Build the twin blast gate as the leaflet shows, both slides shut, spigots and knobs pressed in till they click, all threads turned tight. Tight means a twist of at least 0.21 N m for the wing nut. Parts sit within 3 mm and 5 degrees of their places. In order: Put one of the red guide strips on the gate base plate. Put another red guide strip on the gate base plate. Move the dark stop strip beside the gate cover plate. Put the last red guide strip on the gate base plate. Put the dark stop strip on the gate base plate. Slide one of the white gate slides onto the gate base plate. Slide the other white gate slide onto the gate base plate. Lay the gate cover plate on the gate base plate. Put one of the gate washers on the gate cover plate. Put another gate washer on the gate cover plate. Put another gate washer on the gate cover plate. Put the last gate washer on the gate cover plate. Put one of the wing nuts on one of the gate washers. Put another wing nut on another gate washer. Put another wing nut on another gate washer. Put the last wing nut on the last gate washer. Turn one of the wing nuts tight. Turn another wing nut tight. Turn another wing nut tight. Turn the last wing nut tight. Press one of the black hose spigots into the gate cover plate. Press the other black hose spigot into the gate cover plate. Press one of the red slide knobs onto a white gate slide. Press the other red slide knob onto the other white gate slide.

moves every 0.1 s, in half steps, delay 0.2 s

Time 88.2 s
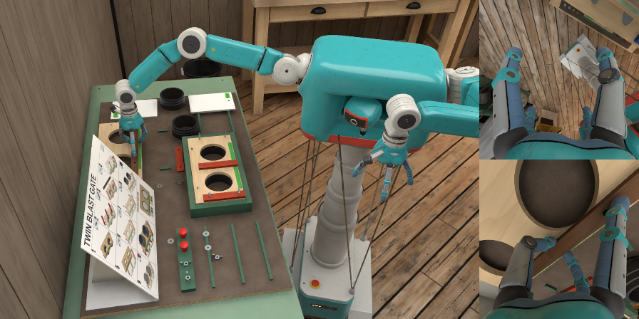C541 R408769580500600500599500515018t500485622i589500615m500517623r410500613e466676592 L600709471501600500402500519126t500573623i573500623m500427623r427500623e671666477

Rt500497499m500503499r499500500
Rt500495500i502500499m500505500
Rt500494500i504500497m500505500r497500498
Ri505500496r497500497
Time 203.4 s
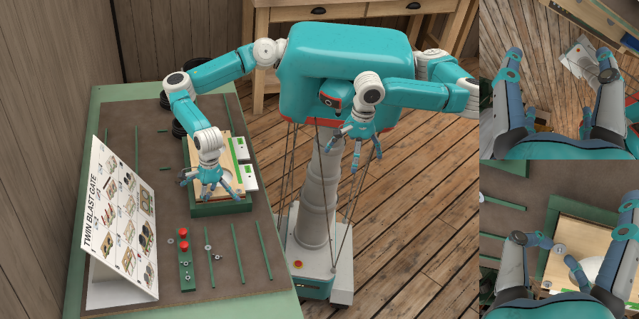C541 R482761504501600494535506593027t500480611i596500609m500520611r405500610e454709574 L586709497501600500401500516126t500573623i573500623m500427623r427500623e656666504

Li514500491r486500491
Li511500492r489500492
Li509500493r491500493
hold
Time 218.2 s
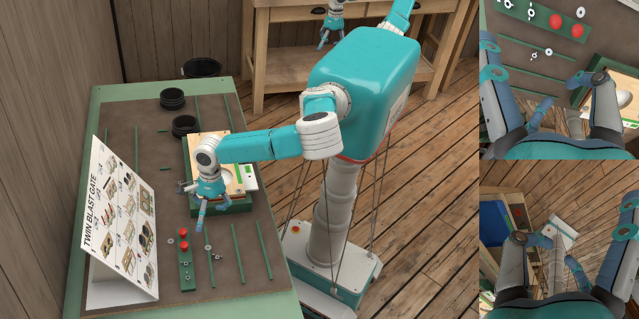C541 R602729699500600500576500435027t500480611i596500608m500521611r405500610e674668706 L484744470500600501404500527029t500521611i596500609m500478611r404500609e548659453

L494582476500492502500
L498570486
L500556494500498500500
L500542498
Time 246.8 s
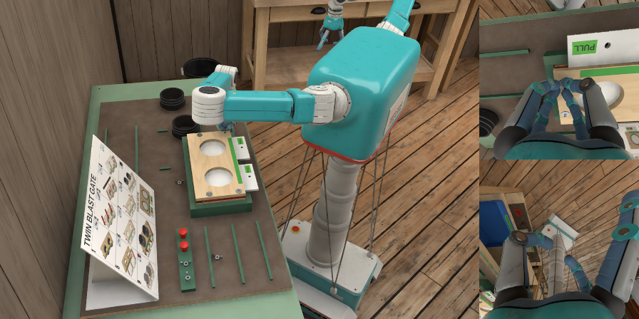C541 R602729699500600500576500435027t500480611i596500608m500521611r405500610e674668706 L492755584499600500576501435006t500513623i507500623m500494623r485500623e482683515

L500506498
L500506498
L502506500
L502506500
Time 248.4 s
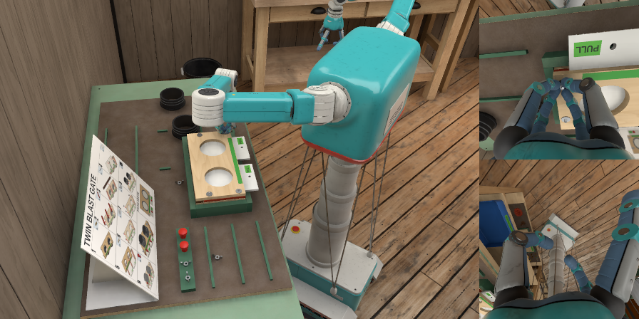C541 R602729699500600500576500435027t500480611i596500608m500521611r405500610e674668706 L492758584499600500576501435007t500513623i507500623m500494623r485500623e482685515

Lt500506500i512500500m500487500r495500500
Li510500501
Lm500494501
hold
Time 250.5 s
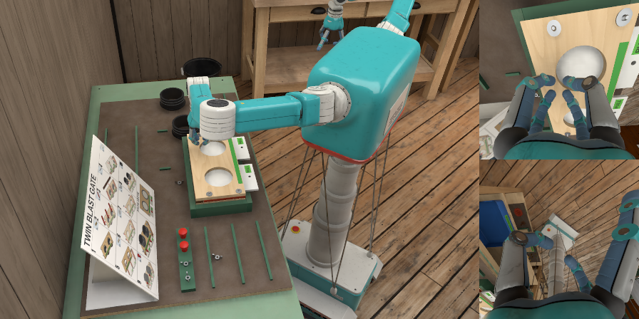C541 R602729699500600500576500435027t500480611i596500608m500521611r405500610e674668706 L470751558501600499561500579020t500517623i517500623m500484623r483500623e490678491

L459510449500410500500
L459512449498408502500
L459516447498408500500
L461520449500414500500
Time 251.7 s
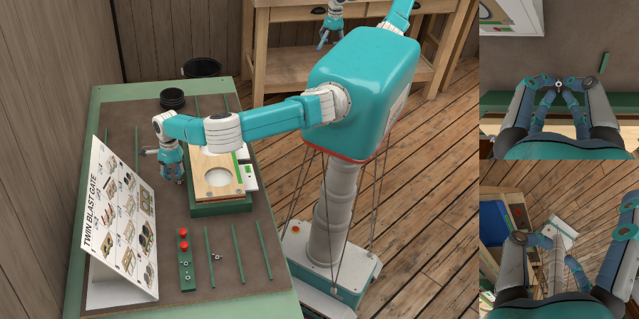C541 R602729699500600500576500435027t500480611i596500608m500521611r405500610e674668706 L449767531501600499417501556020t500517623i517500623m500483623r483500623e493683484

hold
hold
hold
L502502500498500500500e496496508
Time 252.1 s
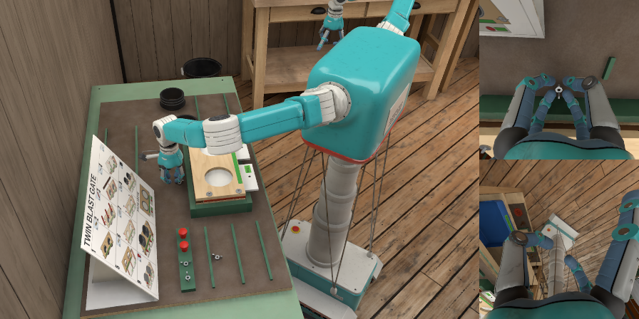C541 R602729699500600500576500435027t500480611i596500608m500521611r405500610e674668706 L449770531501600499416501555020t500517623i517500623m500483623r483500623e493684484

L504506500
L504508500
L502510498
L500512498
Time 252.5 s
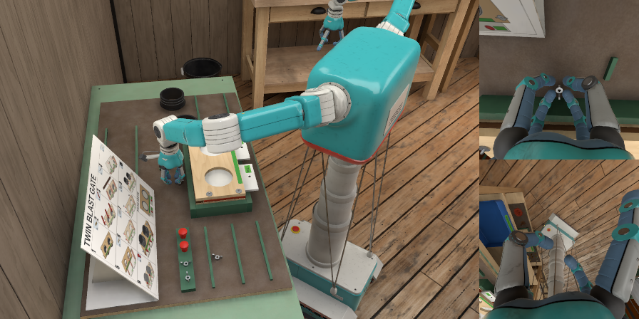C541 R602729699500600500576500436027t500480611i596500608m500521611r405500610e674669706 L449771531501600498416501555020t500517623i517500623m500483623r483500623e493684485

L500510500
L502508500
L502506500
hold
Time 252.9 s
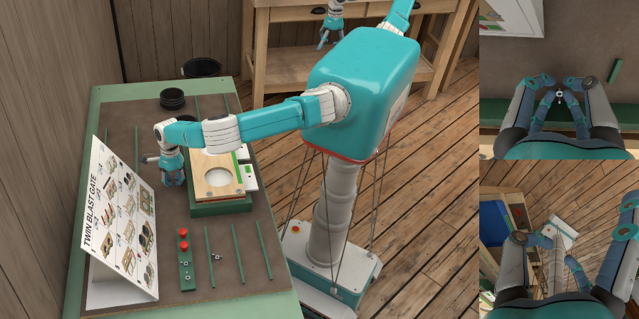C541 R602729699500600500576500435027t500480611i596500608m500521611r405500610e674669706 L449774531501600498416501555020t500517623i517500623m500483623r483500623e492685485

hold
hold
Lt500495500i495500500m500505500r506500500
hold
Lt500495500i494500500m500506500r506500500
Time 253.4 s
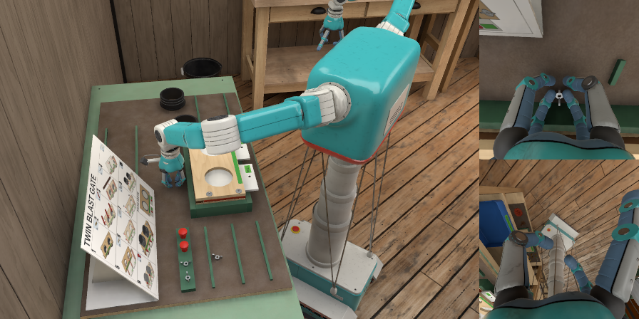C541 R602729699500600500576500435027t500480611i596500608m500521611r405500610e674669706 L449775531501600498416501555020t500517623i517500623m500483623r483500624e492686486

Lt500495500i494500499m500506499r506500499
Lt500495500i494500499m500506499r506500499
Lt500495500i494500500m500506500r506500500
Lt500495500m500500499r501500500
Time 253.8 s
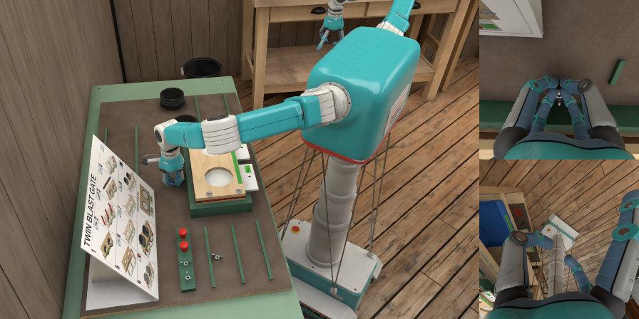C541 R602729699500600500576500435027t500480611i596500608m500521611r405500610e674669706 L449775531501600498416501555007t500510623i510500623m500490623r490500624e492686486

Lt500495500i495500500m500500499r500500499
Lt500497498i496500497m500506497r507500496
Lt500497497i494500496m500509497r509500496
Lt500497497
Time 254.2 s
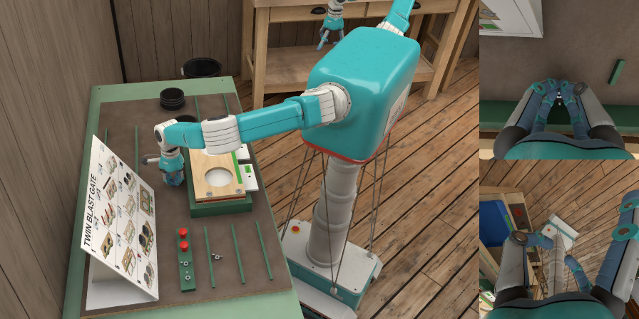C541 R602729699500600500576500435027t500480611i596500608m500521611r405500610e674669706 L449775531501600498416501555004t500507625i508500625m500490623r490500624e492686486

hold
hold
L498498500
L494496498
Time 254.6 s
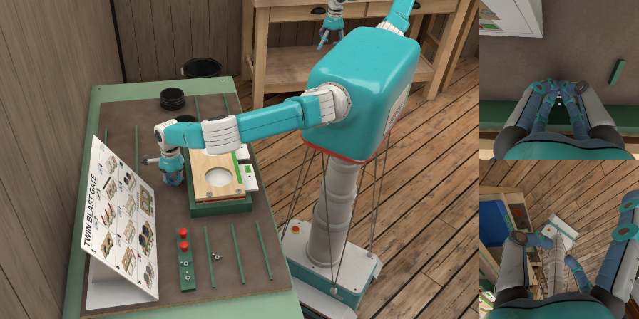C541 R602729699500600500576500435027t500480611i596500608m500521611r405500610e674669706 L449775531501600498416501555003t500507623i507500623m500491624r492500624e492686486

L490496498
L486496496
L482496496t500497498i496500497
L484498496
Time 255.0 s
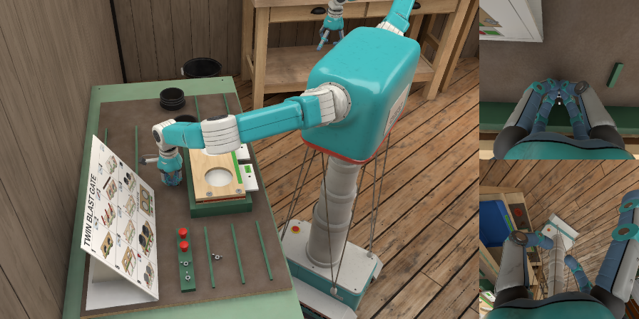C541 R602729699500600500576500435027t500480611i596500608m500521611r405500610e674669706 L447775531501600499416501555003t500507623i507500623m500491624r492500624e492686486

L486500496
L490500496
L494498498
hold
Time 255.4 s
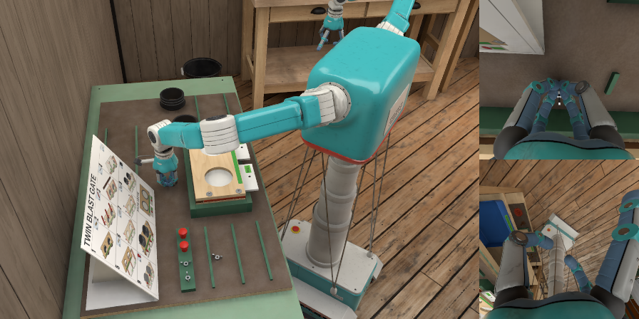C541 R602729699500600500576500435027t500480611i596500608m500521611r405500610e674669706 L444775530501600499416501555003t500507623i507500623m500491624r492500624e491687487

hold
Li496500498
Lt500499499i497500499m500506497r506500497
Lt500504500i503500500m500500498r500500498
Lt500509500i509500500m500493499r493500499
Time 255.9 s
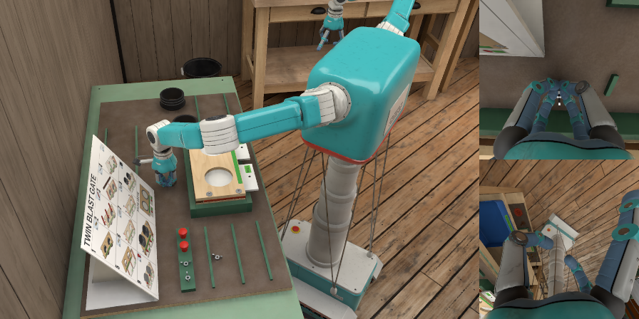C541 R602729699500600500576500435027t500480611i596500608m500521611r405500610e674669706 L444775530501600498416501555003t500507623i507500623m500491624r492500624e491687488

Lt500510500i511500500m500491499r491500499
Li509500501m500491500r491500500
Lm500495500r494500500
Lt500501500i502500500r498500500
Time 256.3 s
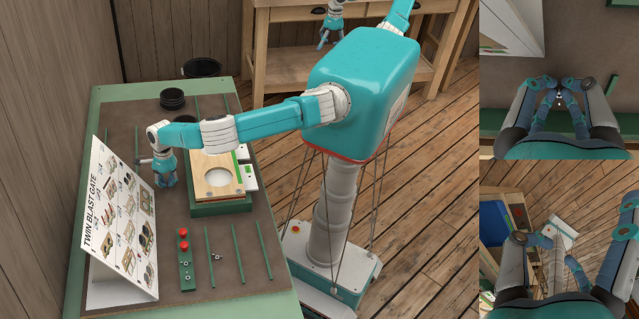C541 R602729699500600500576500435027t500480611i596500608m500521611r405500610e674669706 L443775530501600498416501555017t500516623i515500623m500485623r486500623e491687488

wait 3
L502494500
L504488500
L510484502
L516486502
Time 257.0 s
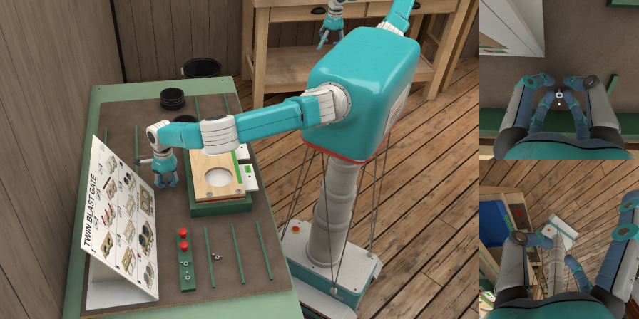C541 R602729699500600500576500435027t500480611i596500608m500521611r405500610e674669706 L444775530501600498416501555023t500518623i518500623m500482623r482500623e491687488

L518490504
L518494504
L514496502
L510498500
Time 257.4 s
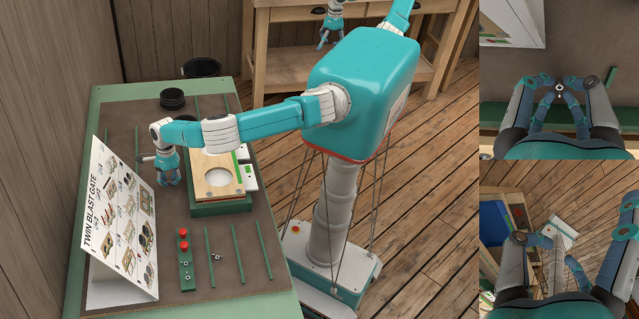C541 R602729699500600500576500435027t500480611i596500608m500521611r405500610e674669706 L446772530501600498416501555023t500518623i518500623m500482623r482500623e492685486

L506498500
hold
hold
hold
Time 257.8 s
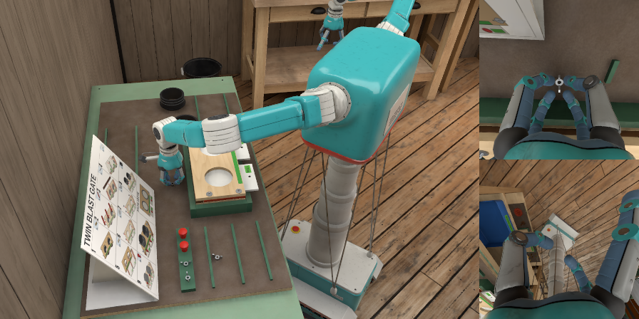C541 R602729699500600500576500435027t500480611i596500608m500521611r405500610e674669706 L448772531501600498416501555023t500518623i518500623m500482623r482500623e492685485

L500500500
L500504498
L500506498
L500508498
L500508500
L500508500
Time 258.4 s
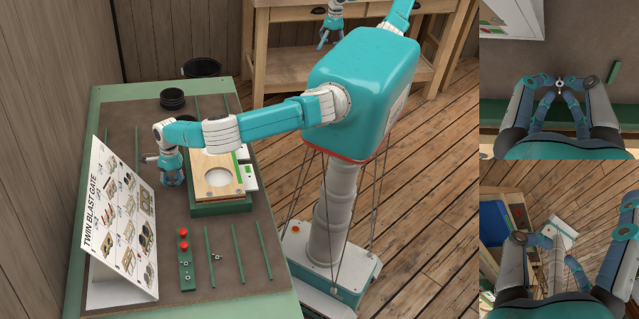C541 R602729699500600500576500435027t500480611i596500608m500521611r405500610e674669706 L448773531501600498416501555023t500518623i518500623m500482623r482500623e492685485

L502508498
L502508498
L502506498
L500498500
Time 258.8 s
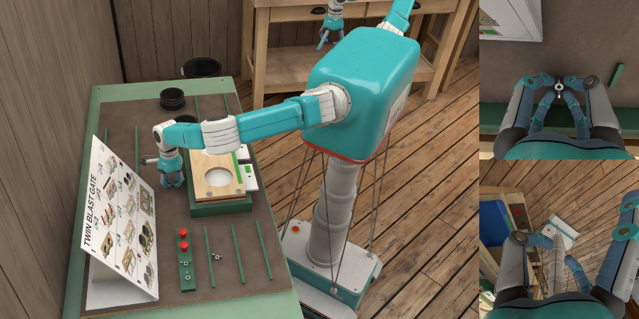C541 R602729699500600500576500435027t500480611i596500608m500521611r405500610e674669706 L448775531501600498416501555023t500518623i518500623m500482623r482500623e492686486

Lt500497499i496500498m500504498r504500498
Lt500494497i491500496m500510496r509500496
Lt500491496i487500494m500514494r514500494
Lm500511495r511500495
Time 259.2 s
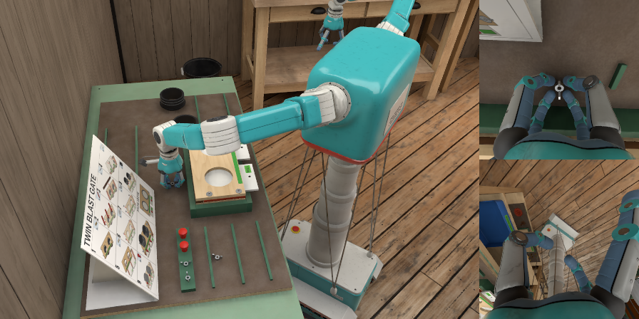C541 R602729699500600500576500435027t500480611i596500608m500521611r405500610e674669706 L448776531501600498416501555020t500517622i517500622m500484622r484500622e492687486

hold
Lt500497499i495500498m500504498r505500498
Lt500501501i501500501m500498502r499500501
Li499500500m500498501r501500500
Lt500499500m500499500r502500499
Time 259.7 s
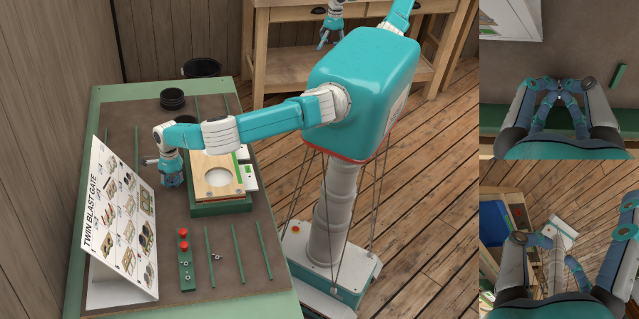C541 R602729699500600500576500435027t500480611i596500608m500521611r405500610e674669706 L448776531501600498416501555008t500512620i511500620m500491619r490500620e492687486

Lm500501499
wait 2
L500484500m500501500
L500468500
L502448506t500498499i497500499m500503499r503500499
L508436514500504500500m500503499
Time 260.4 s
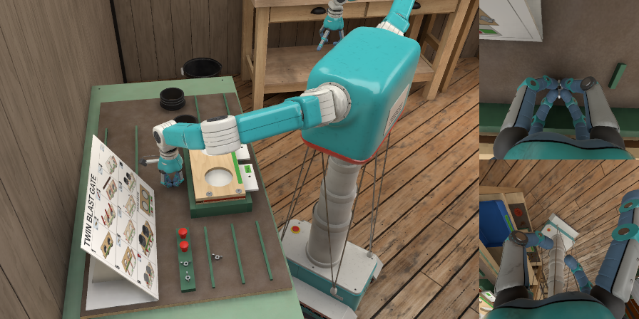C541 R602729699500600500576500435027t500480611i596500608m500521611r405500610e674669706 L448775531501600498416502555010t500512621i511500620m500489620r489500620e492686486

L516432532500512500500
L514454528
L506480514500504500500
hold
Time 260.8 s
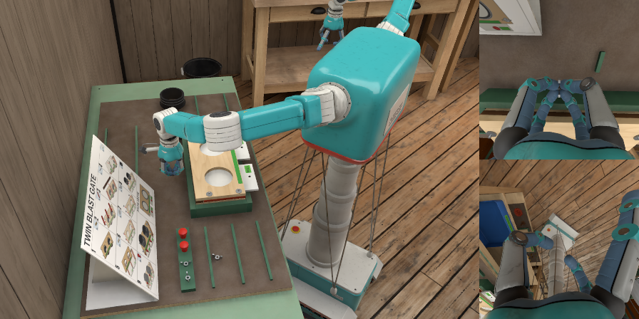C541 R602729699500600500576500435027t500480611i596500608m500521611r405500610e674669706 L450763534500600499418501558007t500511620i510500620m500490620r490500620e493681485

L500500498
L500498500
L494504502
L488510504
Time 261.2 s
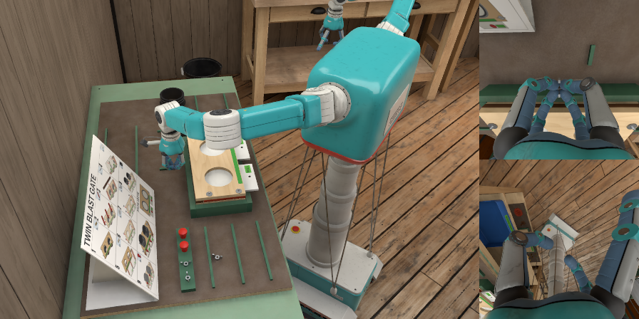C541 R602729699500600500576500436027t500480611i596500608m500521611r405500610e674669706 L450761536500600499419501559007t500511620i510500620m500490620r490500620e493681485

L484518504
L484524504
L490530502
L496530500
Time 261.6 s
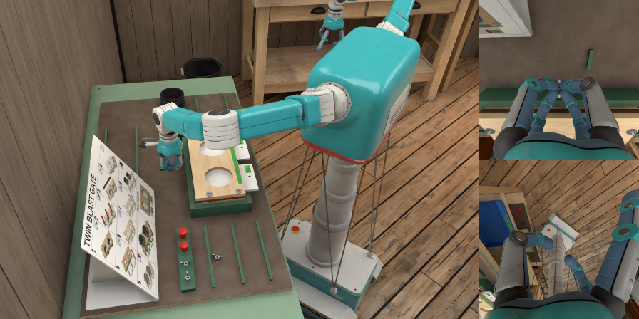C541 R602729699500600500576500435027t500480611i596500608m500521611r405500610e674669706 L448763537501600498419501559007t500511620i510500620m500490620r490500620e492682487

L500528498
L500524500
L500520500
L502516500
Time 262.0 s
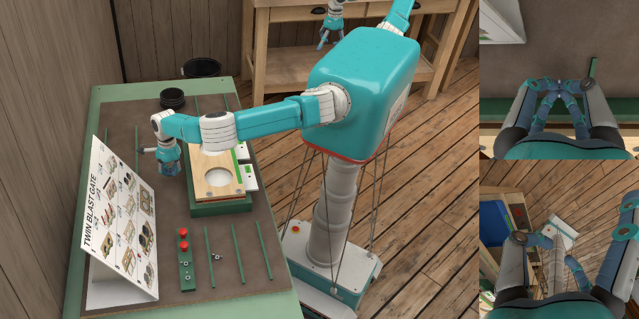C541 R602729699500600500576500435027t500480611i596500608m500521611r405500610e674669706 L446770537501600498419501559007t500511620i510500620m500490620r490500620e490686489

L502510498
L502506498
hold
hold
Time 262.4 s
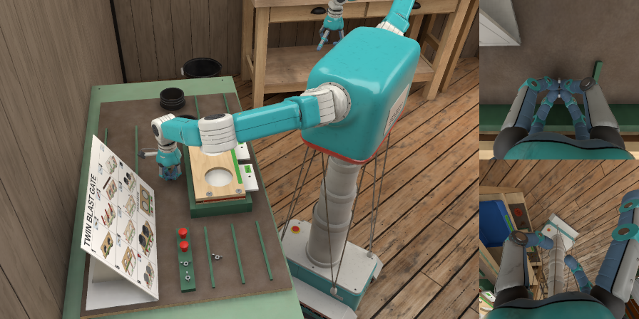C541 R602729699500600500576500435027t500480611i596500608m500521611r405500610e674669706 L446774537501600498419501559007t500511620i510500620m500490620r490500620e490688490

L500498500
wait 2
Lt500503501i502500501m500498501r499500500
Lt500507502i507500502m500493502r493500502
Lt500509503i510500503m500490503r490500503
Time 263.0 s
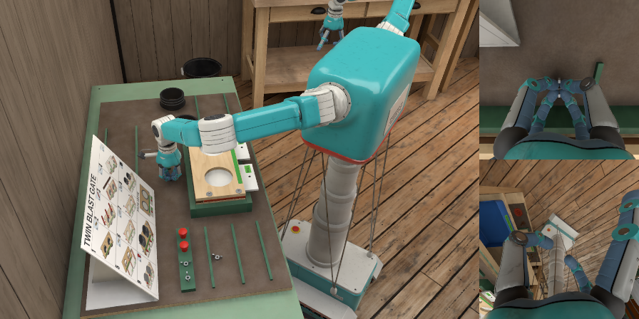C541 R602729699500600500576500435027t500480611i596500608m500521611r405500610e674669706 L446775537500600498419501559007t500511620i510500620m500490620r490500620e490688490

hold
hold
hold
hold
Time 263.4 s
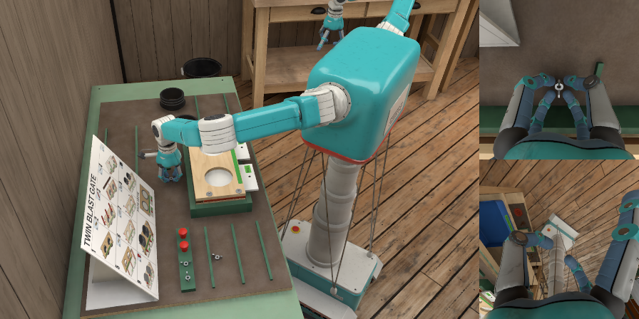C541 R602729699500600500576500435027t500480611i596500608m500521611r405500610e674669706 L446775537501600498419501559024t500519623i518500623m500482623r482500623e490688490

L502492498
L502488498
L502486500
L502488500
L502492500
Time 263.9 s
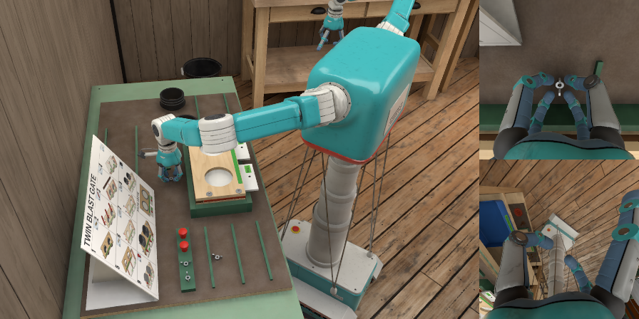C541 R602729699500600500576500435027t500480611i596500608m500521611r405500610e674669706 L446774537501600498419501559026t500520623i519500623m500480623r480500623e490688490

hold
hold
L500502500
L500508500500502500500
L500510500
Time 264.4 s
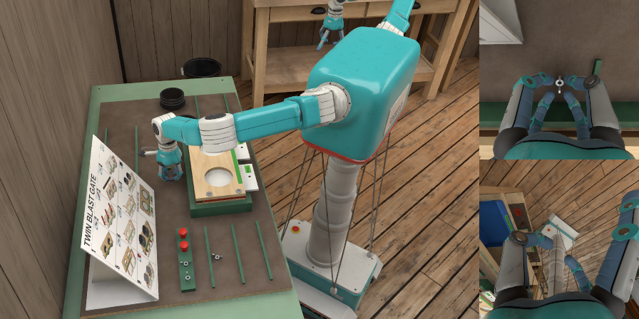C541 R602729699500600500576500435027t500480611i596500608m500521611r405500610e674669706 L447773537501600498419501559026t500520623i519500623m500480623r480500623e490687489

L500508500
L502506498
L502504498
hold
